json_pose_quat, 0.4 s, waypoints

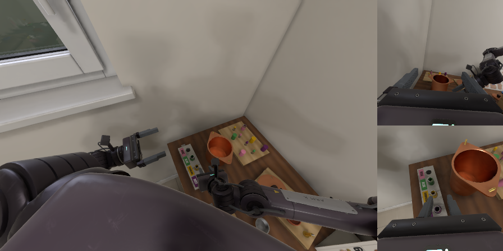R 322 36 113, 53 38 -76, 58 -81 0, 35. L 291 230 285, 72 -69 4, -69 -72 11, 110. Base. Camera 120 31 697, 55 24 -80, 41 -91 0
{"right": {"position": [0.322, 0.036, 0.113], "rotation": [0.108, -0.892, -0.288, -0.332], "gripper": 0.035}, "left": {"position": [0.291, 0.230, 0.285], "rotation": [0.305, 0.656, -0.219, 0.654], "gripper": 0.110}, "base": [0.000, 0.000, 0.000]}

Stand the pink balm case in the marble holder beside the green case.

{"right": {"position": [0.413, 0.010, 0.183], "rotation": [0.099, -0.897, -0.267, -0.338]}, "left": {"rotation": [0.305, 0.657, -0.219, 0.654]}}
